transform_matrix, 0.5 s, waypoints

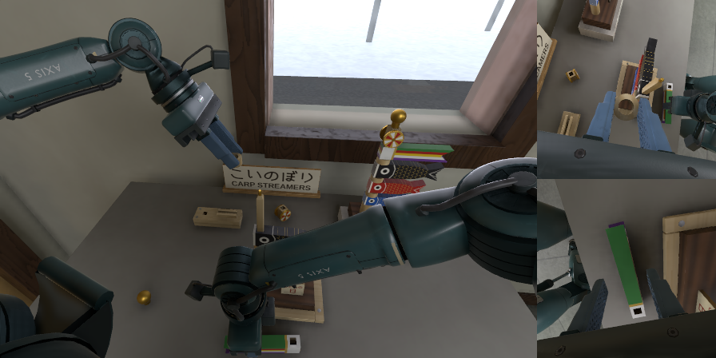R 258 142 72, 3 -5 -100, 90 43 0, 48. L 416 256 345, 21 -53 -82, -93 -36 -1, 27. Base. Camera 106 37 595, 70 34 -63, 43 -90 0
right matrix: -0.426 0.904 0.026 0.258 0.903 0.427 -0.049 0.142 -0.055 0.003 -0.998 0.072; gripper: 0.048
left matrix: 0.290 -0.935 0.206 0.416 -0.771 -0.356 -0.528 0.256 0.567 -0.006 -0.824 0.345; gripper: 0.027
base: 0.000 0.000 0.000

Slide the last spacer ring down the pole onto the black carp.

left matrix: 0.286 -0.940 0.189 0.391 -0.772 -0.342 -0.535 0.195 0.568 0.007 -0.823 0.334; gripper: 0.000
